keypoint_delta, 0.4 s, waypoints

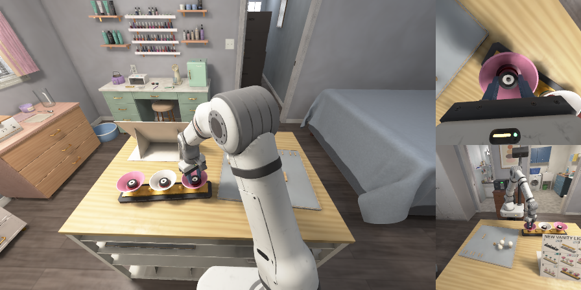R -108 593 487, 1 100 -1, -73 0 -68, 40. Base. Camera 1514, 0 63 78, 100 0 0

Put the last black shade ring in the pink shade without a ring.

R499502500512499510490500490 B500500501
